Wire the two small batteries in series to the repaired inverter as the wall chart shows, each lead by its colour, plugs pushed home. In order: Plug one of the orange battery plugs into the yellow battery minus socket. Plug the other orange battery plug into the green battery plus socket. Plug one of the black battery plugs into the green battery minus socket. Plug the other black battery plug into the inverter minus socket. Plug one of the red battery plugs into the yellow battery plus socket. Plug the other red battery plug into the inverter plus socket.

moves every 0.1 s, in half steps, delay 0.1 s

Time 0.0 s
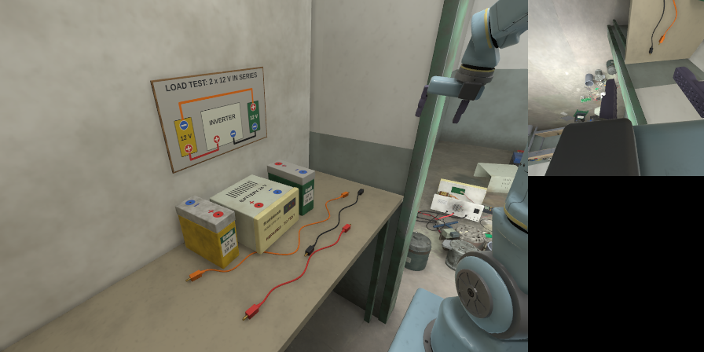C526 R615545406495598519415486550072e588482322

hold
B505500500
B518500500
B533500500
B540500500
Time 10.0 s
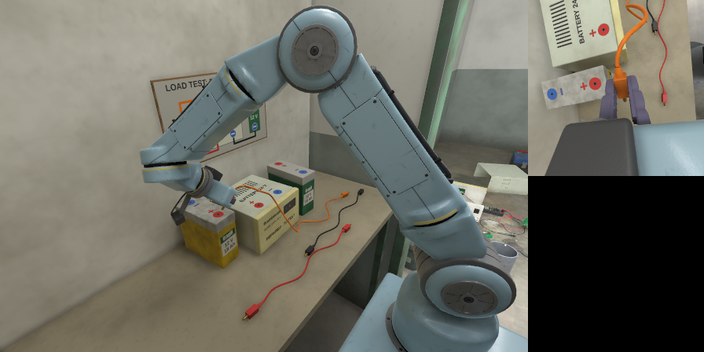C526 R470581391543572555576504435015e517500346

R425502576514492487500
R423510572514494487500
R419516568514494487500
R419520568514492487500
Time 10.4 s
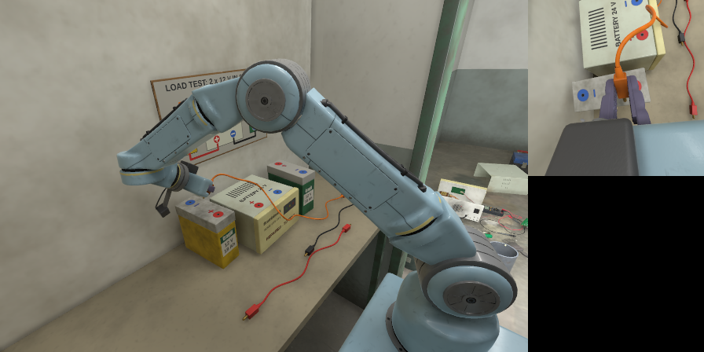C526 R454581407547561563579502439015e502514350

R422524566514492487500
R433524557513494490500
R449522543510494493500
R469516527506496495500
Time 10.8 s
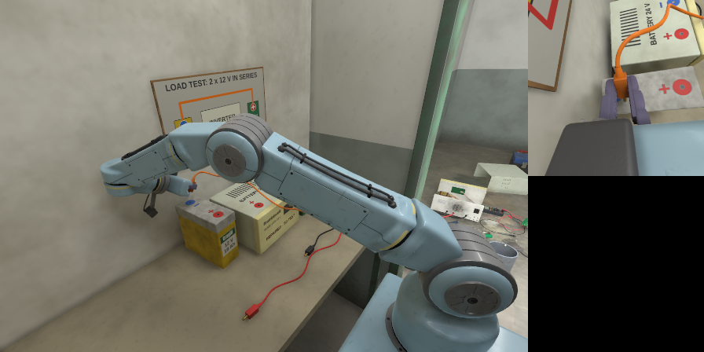C526 R439586420550551570581501442015e487535353

R484508514
R494504505502498499500
hold
hold
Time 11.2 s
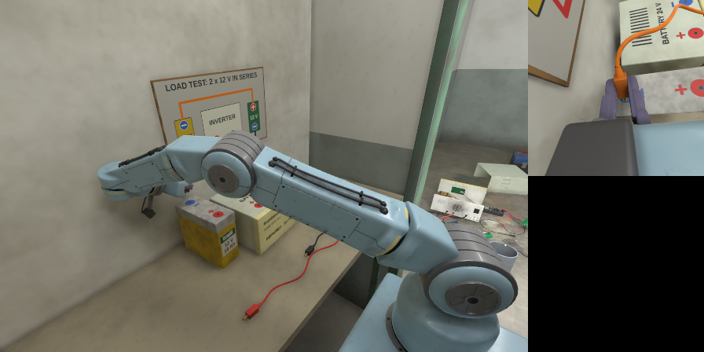C526 R436587422549549572582501443015e483543354

R500502500506500495500
R500502500513500490500
R499504498520500486500
R500504500525500482500
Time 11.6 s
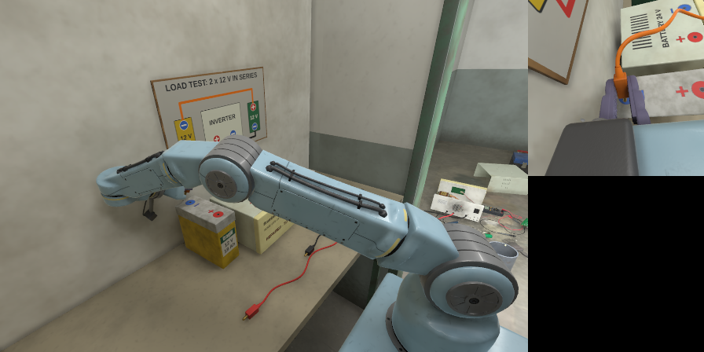C526 R436587422551542575583500444015e482545353

R500504500528500481500
R500506500530500480500e480544485
R500506500531500477500
R500504500529500478500
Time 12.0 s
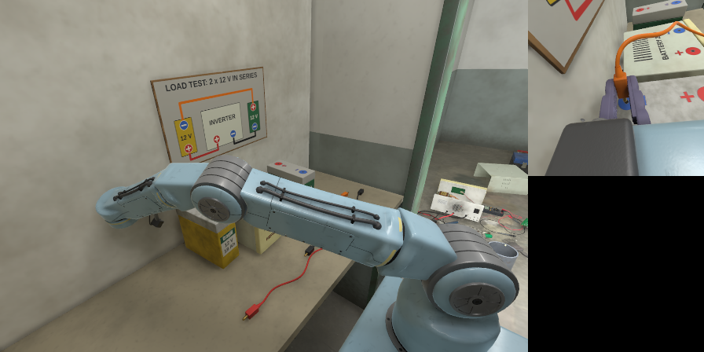C526 R436588422555517581583500444015e478553349

R498506496527500481500
R498508496524500485500
R497514499518500487500
R499518498510500493500
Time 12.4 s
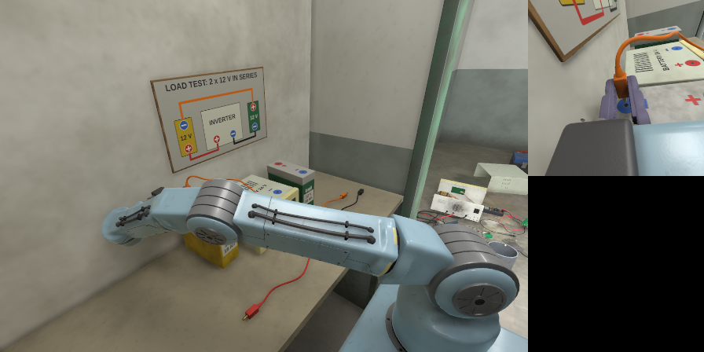C526 R435590422556494582583500444015e475563346

R500522500505500496500
R501524502
R501524502
R500528500
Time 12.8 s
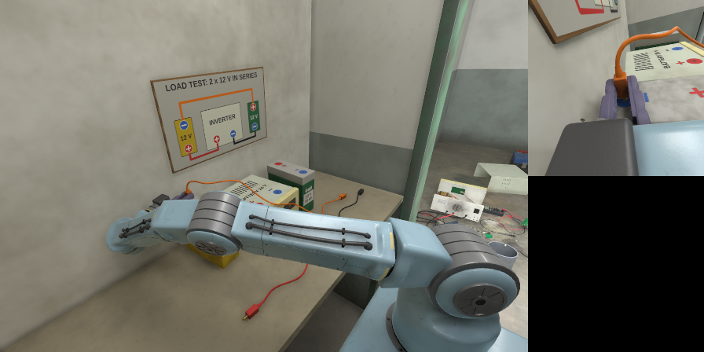C526 R435594422556489582583500444015e474568345

R500524500
R501526502
R501520502
R501518502
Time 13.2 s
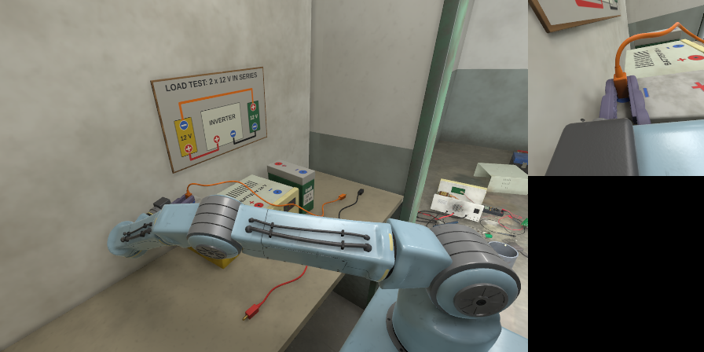C526 R435596422556488582583500444015e473571345

R500508500
R500496500
R500494500
hold
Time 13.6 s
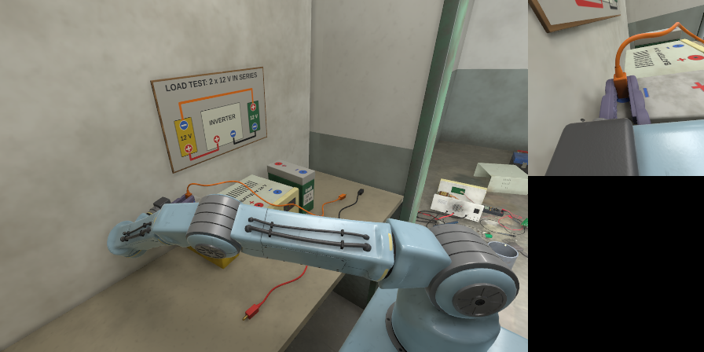C526 R435596422556489582583500444015e473570345

hold
R500494500500500500510
hold
hold
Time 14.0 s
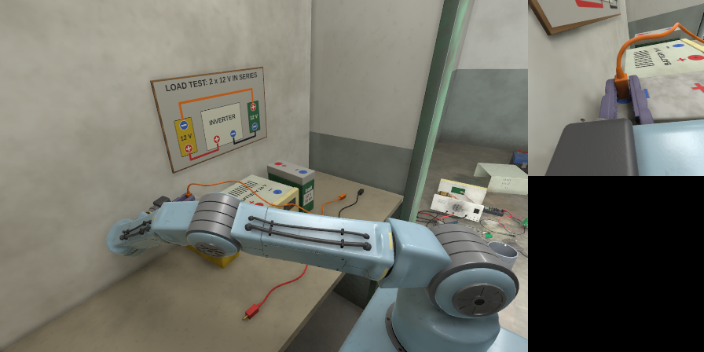C526 R435595422556490582583500444022e474569345

hold
R497504497
R491506491
R485506482499500498500
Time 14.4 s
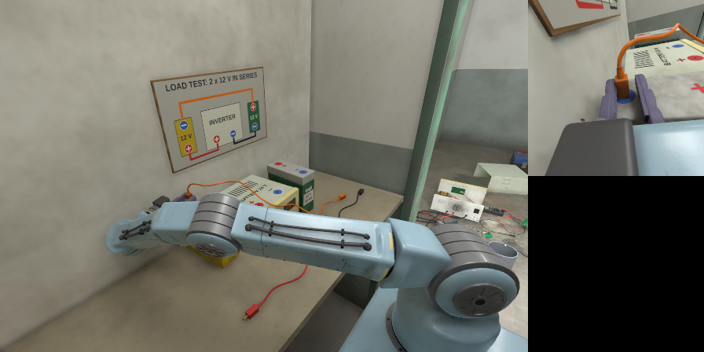C526 R435595422556490582583500444025e474569345

R481504473496500495500
R482502471492500488500
R489500470486500480500
R499496474482500475500
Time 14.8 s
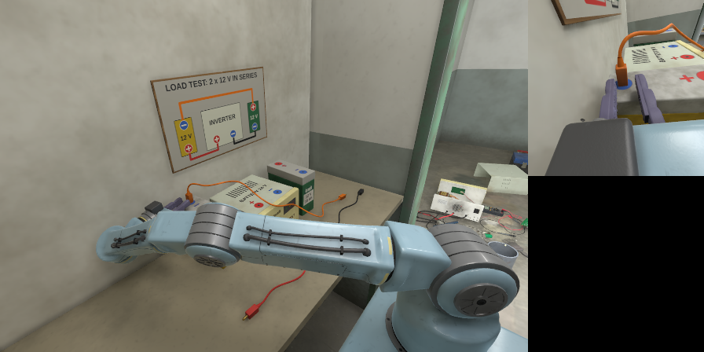C526 R431596416555490583582492444025e473573343

R510492478479500472500
R518490481477498473500
R523488483475498474500e511432486
R532486483475498474500
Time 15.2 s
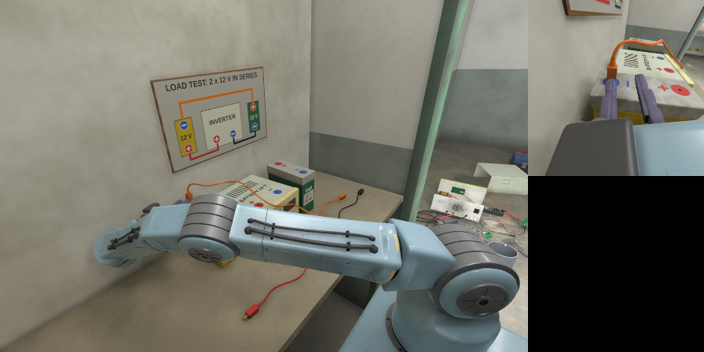C526 R434594411553492585579467448025e473565337

R537486485473498475500
R542486485473496475500
R548486489472496477500
R554488493470496478500
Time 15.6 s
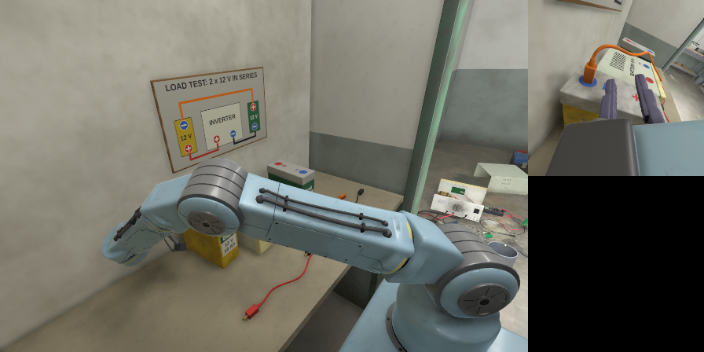C526 R442591408550499587571443459025e477549335

R559486495470496478500
R563486498471494480500
R565488503470494483500
R570488508469494481500
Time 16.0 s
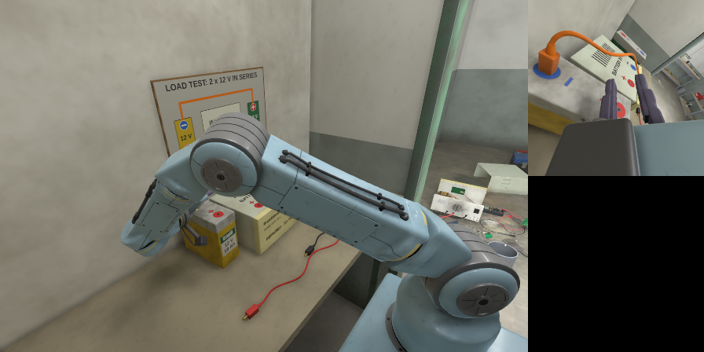C526 R455589408547511588562426476025e485532335

R574490513469494481500
R576492514468492484500
R581492518468490484500
R583494524468490484500
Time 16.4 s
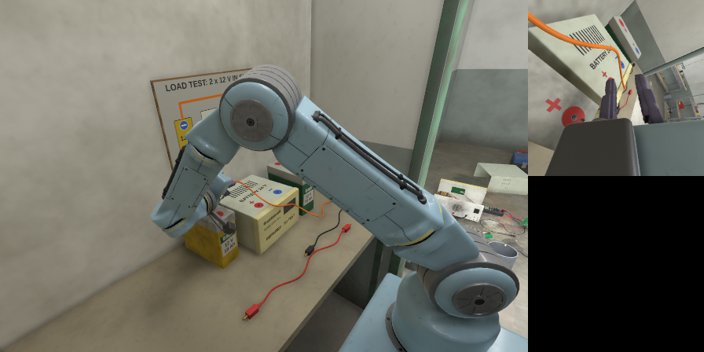C526 R471586410544525586552415499025e497516340

R583498528468490484500
R585500532467488486500
R586500534467488486500
R585502536469488485500
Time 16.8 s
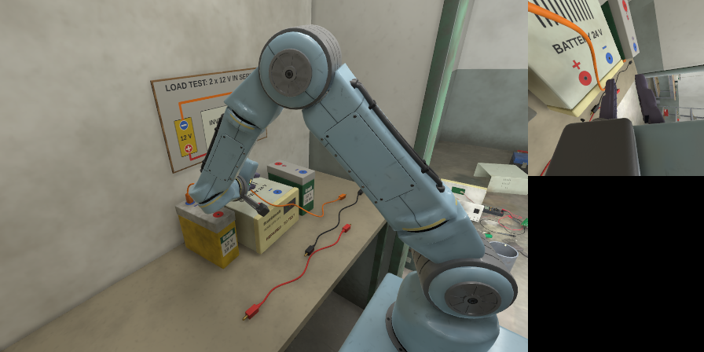C526 R489586417540540582541412523025e511504346

R584506541469486485500
R583508543468486488500
R587510546468484488500
R583512548470484487500
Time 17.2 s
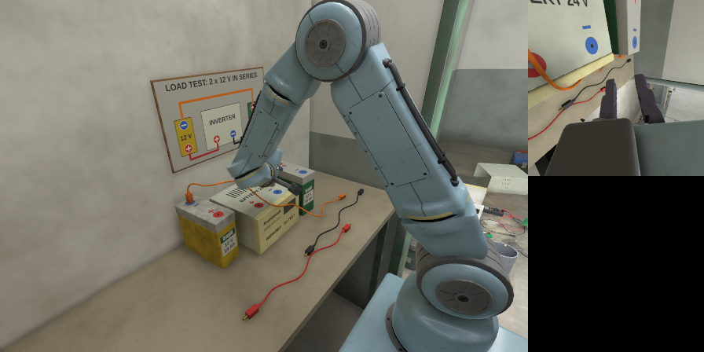C526 R508587426537555575528417547025e525497352

R581516549470484487500
R580518551471482489500
R579520552471480489500
R576522551471480489500
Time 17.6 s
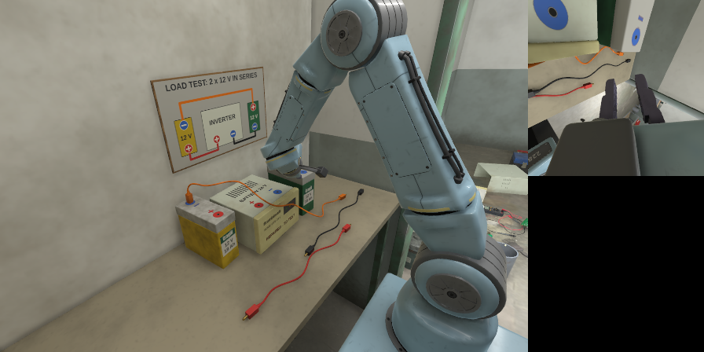C526 R526591437533568566513428568025e536494359

R574526552471480489500e539506548
R572528553473480488500e540512554
R570530554473478488500
R565532552473478488500
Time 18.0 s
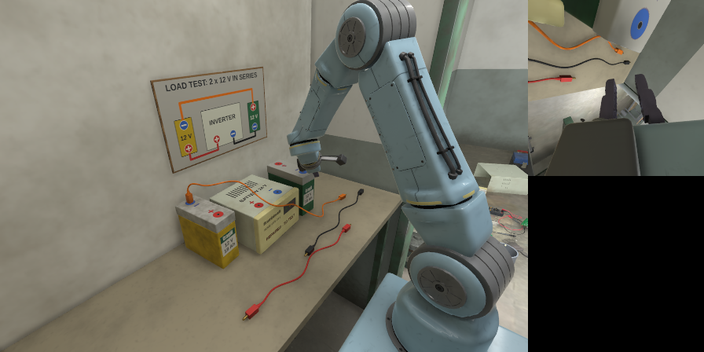C526 R541597448531578555496443582025e544495369

R562536551473478488500
R556538547475476487500
R554540546475474489500
R551542545475474489500
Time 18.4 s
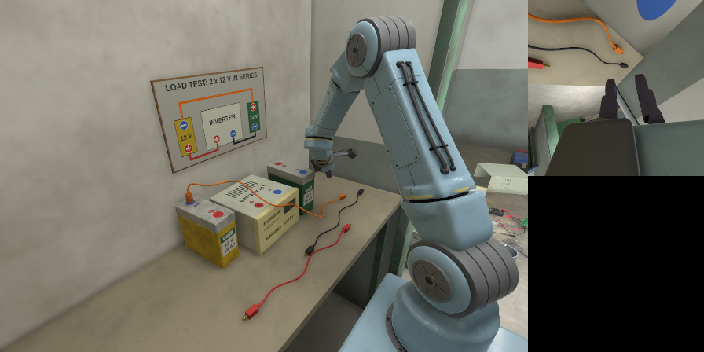C526 R554605459530585544477462589025e552501382

R547544540475474489500
R542546536477474488500
R539548533479474488500
R534548531479474488500
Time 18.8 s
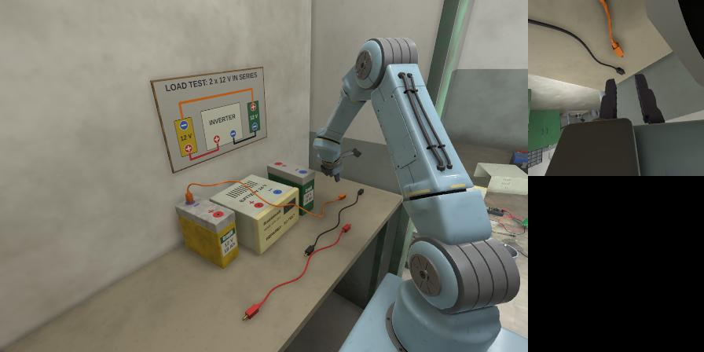C526 R564615467530589534457481588025e562509394

R529548526480474489500
R522542521482476490500
R517534514488480492500
R510522508493488494500
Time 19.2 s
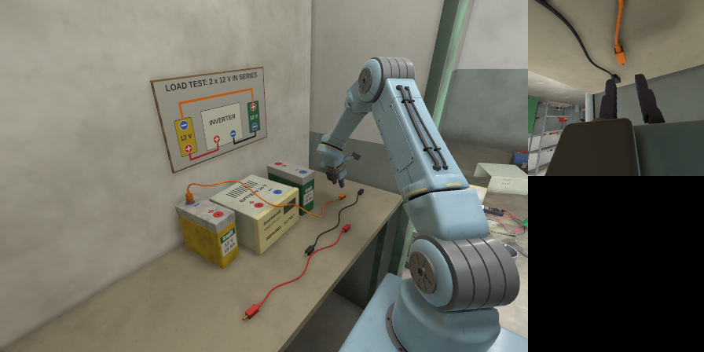C526 R570624473531591526441497580025e567518404

R506510504497494497500
R501502502
R500500500
hold
hold
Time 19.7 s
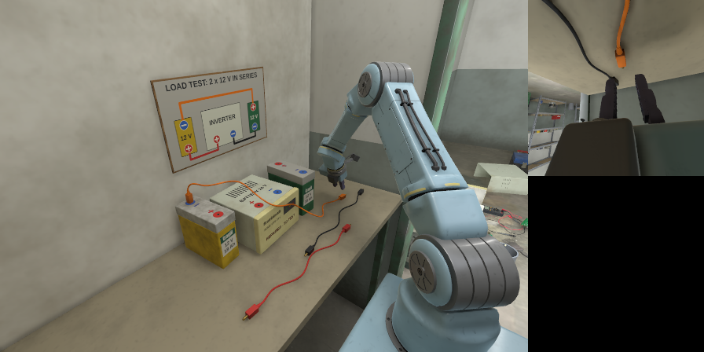C526 R571627474532591526437500578025e568521406

hold
R506516504501502497500
R510534508503502497500
R514548511505500496500
R517548512505500496500
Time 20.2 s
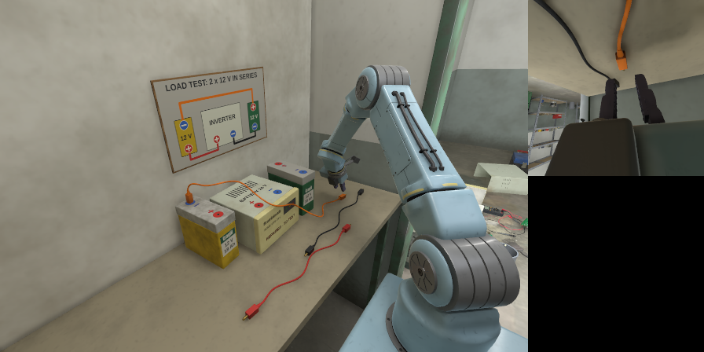C526 R572630474533591526438500579025e567523408

R513544509
R510536508501500497500
R507524506
R503516503
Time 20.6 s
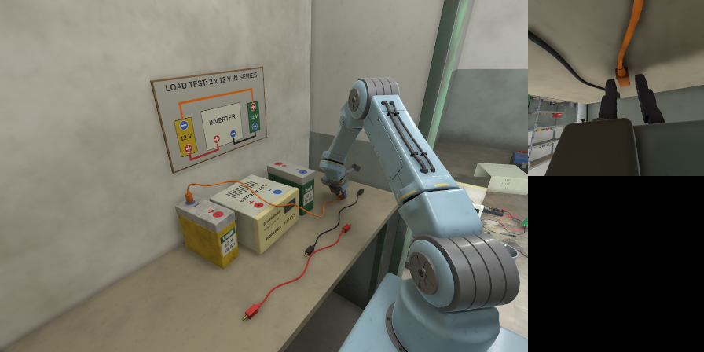C526 R575639477535589528438500579025e565530412

hold
hold
hold
R500502500500500500475
hold
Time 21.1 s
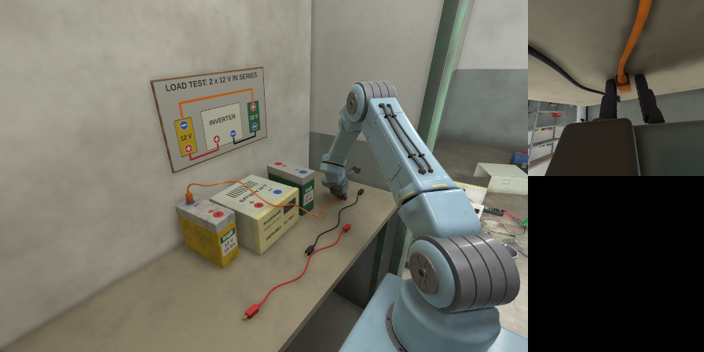C526 R576641477536589528438500579025e564532413

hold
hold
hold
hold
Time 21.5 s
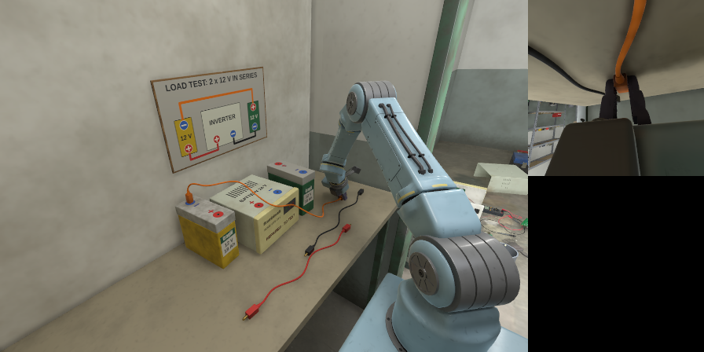C526 R576641477536589528438500579015e564532413

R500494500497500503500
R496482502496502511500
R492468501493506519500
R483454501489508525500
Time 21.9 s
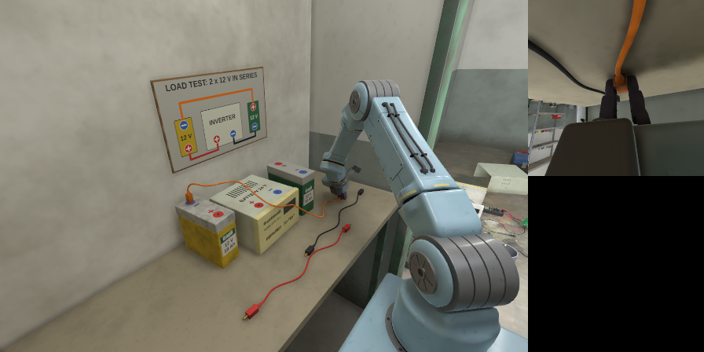C526 R575640477533591527439499579015e567530412

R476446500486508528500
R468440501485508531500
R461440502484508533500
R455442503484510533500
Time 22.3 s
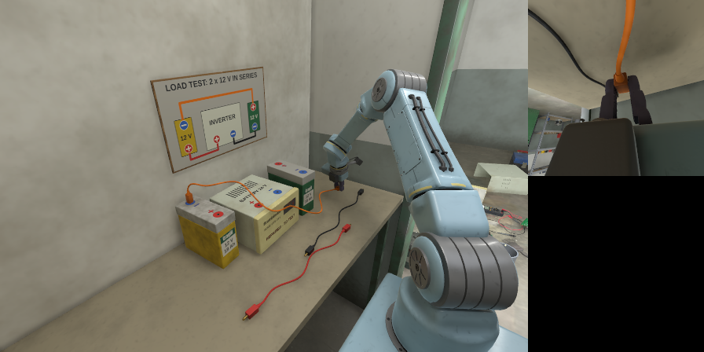C526 R570629477516597517444495583016e580526409

R449442503485510531500
R444442503485508531500
R441442505486508533500
R441446505486510533500
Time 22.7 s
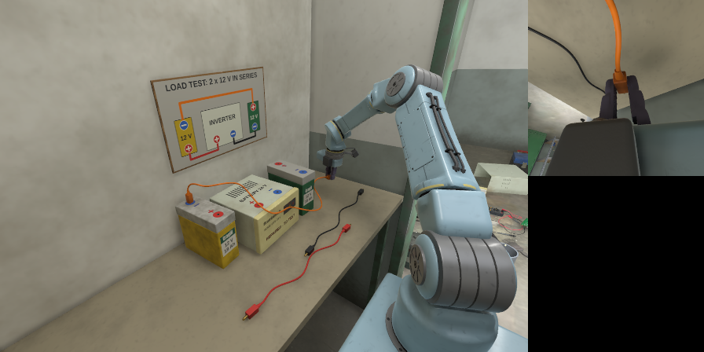C526 R560616478493600506451491587015e587525408

R436446505485510531500
R434448504485508531500
R432450505486508533500
R434452504484508533500e507524515
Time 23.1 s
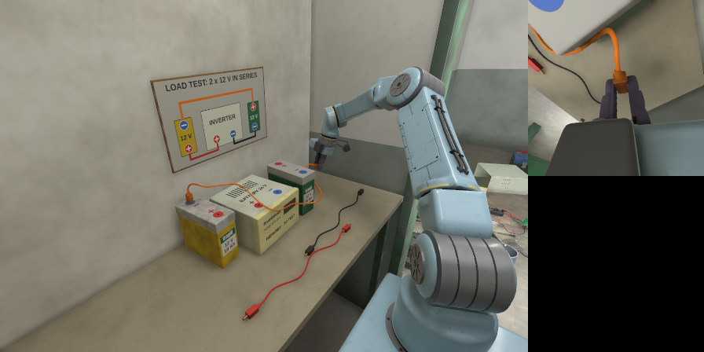C526 R546604479470595497459490591015e589527409

R434454504484508533500e505526515
R434458504485510531500e500524515
R435462501485510531500e499522513
R437466502486508533500
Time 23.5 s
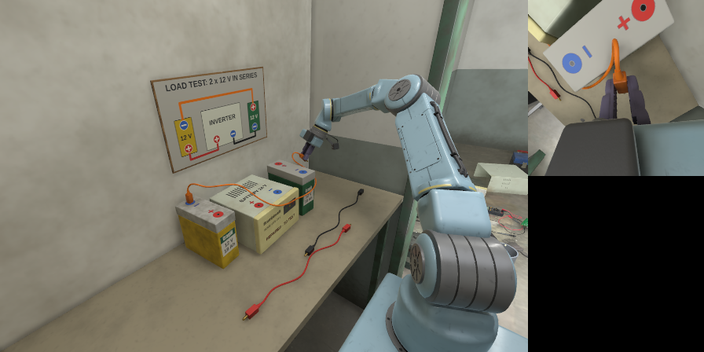C526 R532594480448585489467492594015e589532412

R442472502486508533500
R444476501486510533500
R450482501485510531500
R456488500485508531500
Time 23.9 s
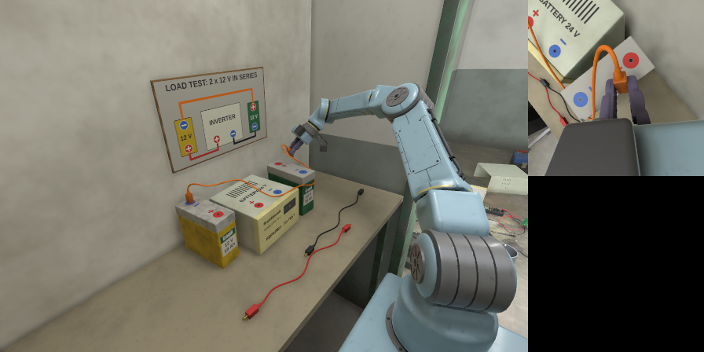C526 R519588480429569485475495597015e589538415

R464494499488508527500
R473496499491506519500
R482498499495504513500
hold
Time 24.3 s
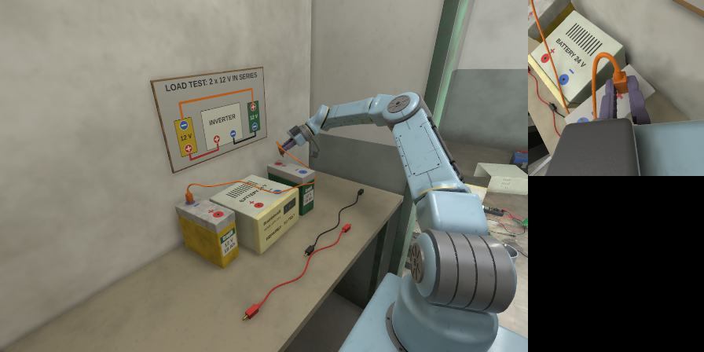C526 R511586480417553484481499598015e591544417

R497500499499502503500
hold
hold
hold
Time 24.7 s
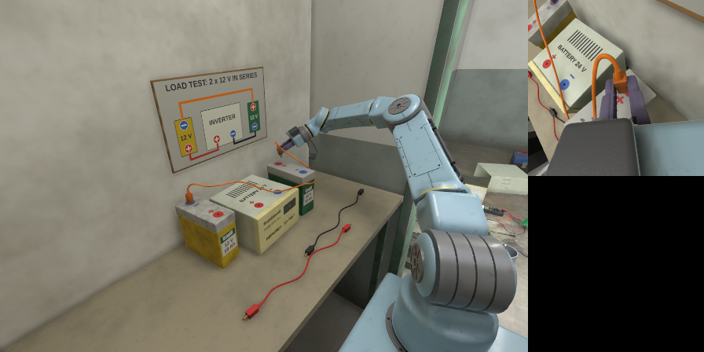C526 R510586480415550485482500598015e592545418

R497506503497500508500
R495512509496500515500
R497518512495500522500
R496520511494500525500
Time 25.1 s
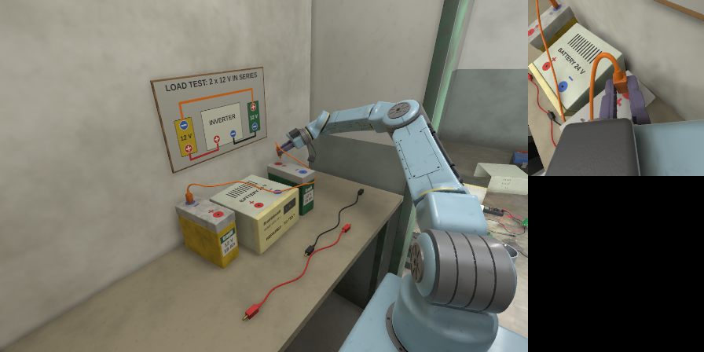C526 R509587481411543483482500598015e593548419

R495524509495500522500
R496526506496502515500
R499526503
R500526500
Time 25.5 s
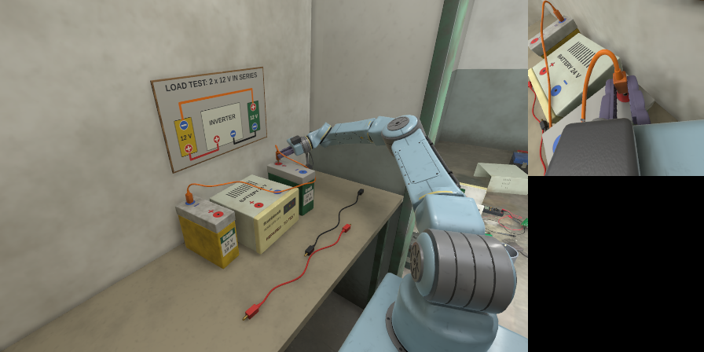C526 R509593482406530483482501598015e595559422

R500524500
R500528500
R500526500499498498500
R500528500
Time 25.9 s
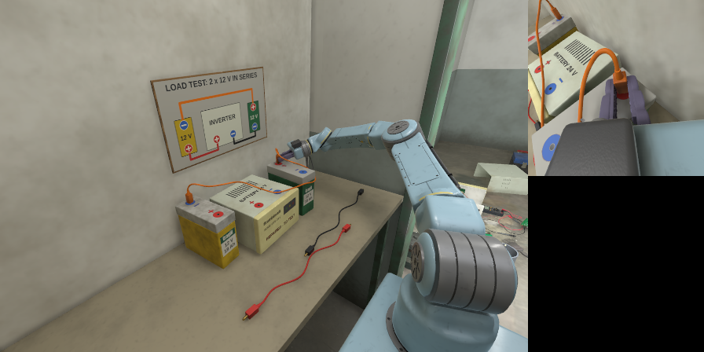C526 R509596483405528483482501598015e595562423

R500528500
R500518500
R500508500
R500498500
R500496500
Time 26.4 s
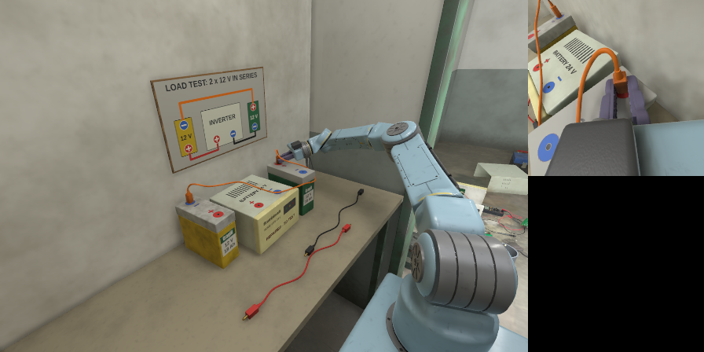C526 R509597483406528482482500598015e595563423

hold
hold
R500496500500500500510
hold
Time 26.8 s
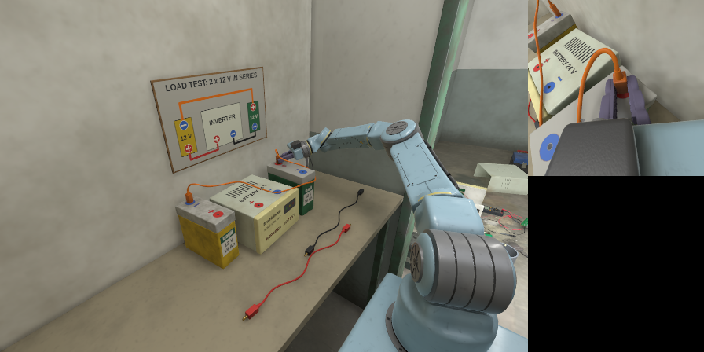C526 R509597483406529482482501598015e595562423

hold
hold
R504500500
R513498501
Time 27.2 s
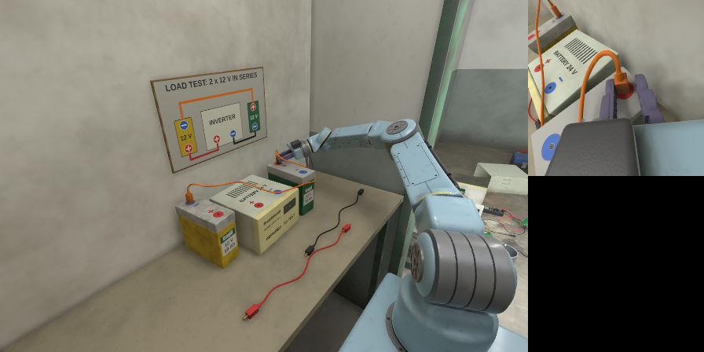C526 R509596483406529482482501598025e595562423

R529496502501500497500
R541492503504498494500
R548490505508496488500
R553490505511494482500
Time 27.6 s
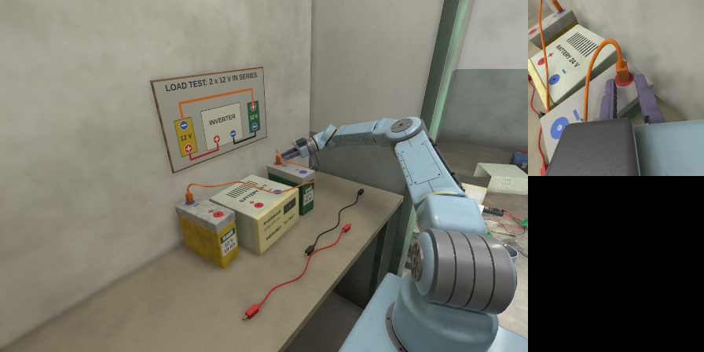C526 R515595483407533482481500598025e597560422

R555492506513492476500
R556496503516490473500
R553500500518490472500
R555504499518490472500
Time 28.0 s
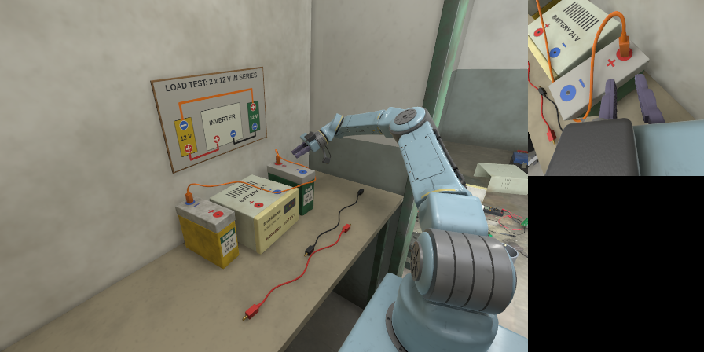C526 R527593484416551481474493596025e599553419

R554510498517488470500
R554512498517490470500
R555514495518490472500
R557516494518490472500
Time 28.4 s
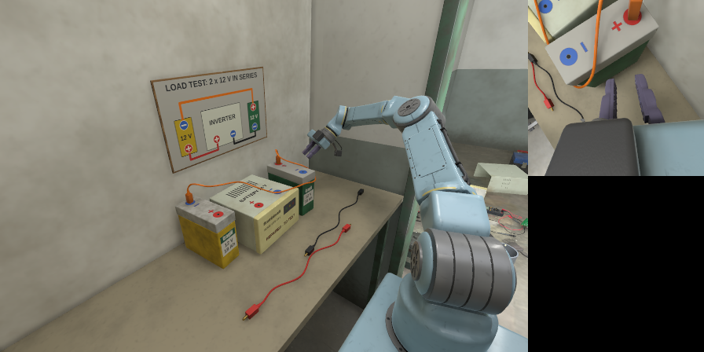C526 R539595484430570484465487593025e599546416

R557520494515490471500
R556520492517490470500
R556522492518490472500
R556522492518490472500
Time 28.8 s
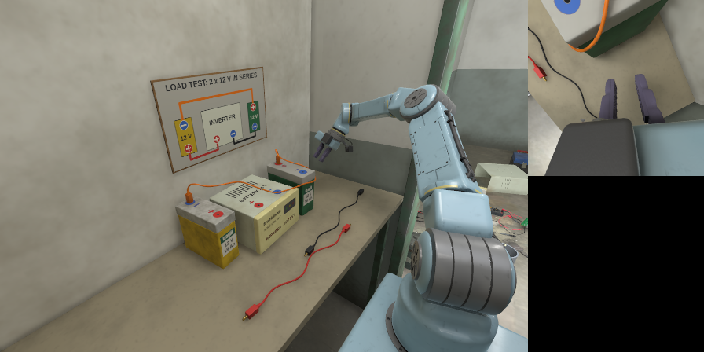C526 R551599482448584489455484588025e601538413

R556526492517490470500
R558528491517490470500
R556526492518490472500
R554528493518490472500
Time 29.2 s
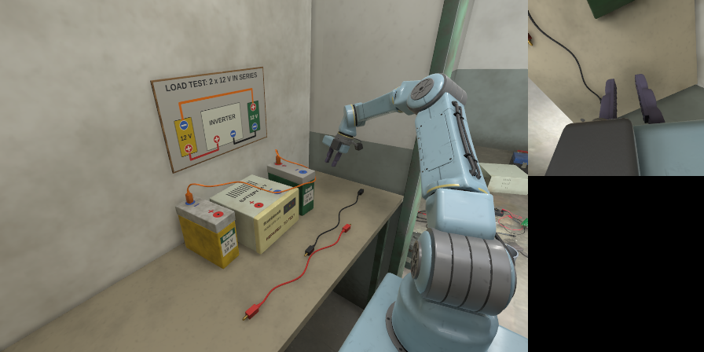C526 R564605480467594498445483582025e602532408

R553528491518490472500
R552530494517490470500
R551530497517490470500
R549530496517490470500
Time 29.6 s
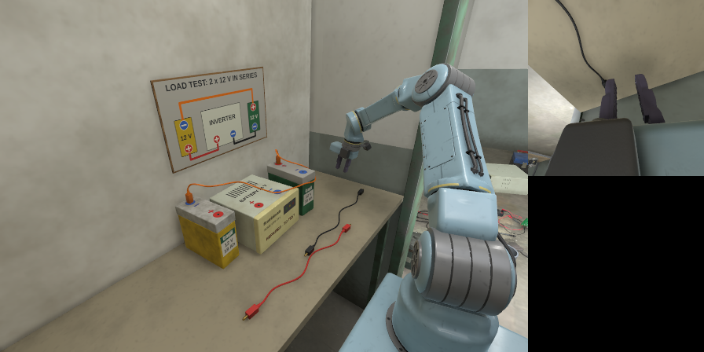C526 R575611479488599509436485575025e602526405

R549530496518490472500
R545530497518490472500
R542532501518490472500
R538532502518490472500e469492503
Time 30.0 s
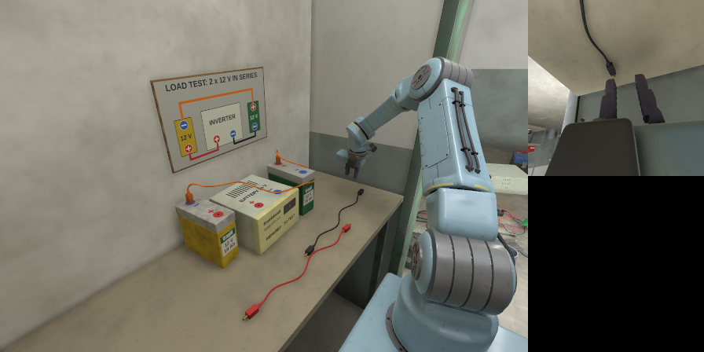C526 R585618478507597522428490569025e599522403

R535530504518490472500e459496507
R530530504516490473500
R522526505515492476500
R518520505511494482500
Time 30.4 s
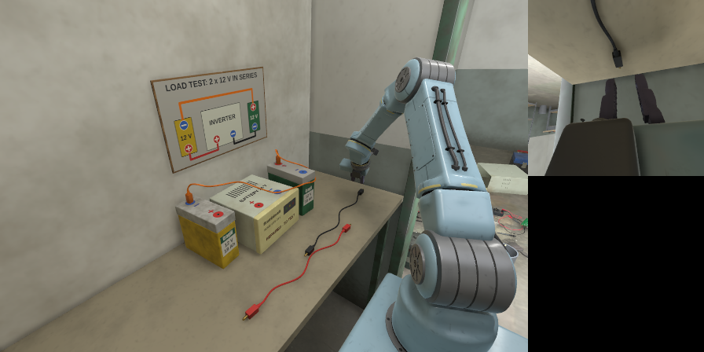C526 R593625479524591535422497562025e590521404

R511512504508496488500
hold
hold
R500500500
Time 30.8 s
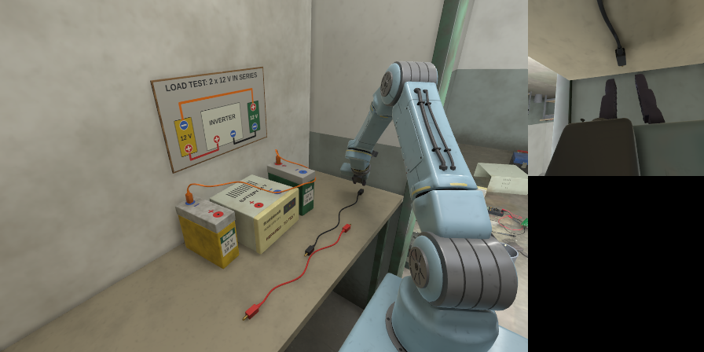C526 R594627480530587540420500560025e582521406

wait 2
R505516506500502500500
R510530513500504500500
R515542518500506500500
R515544518500506500500
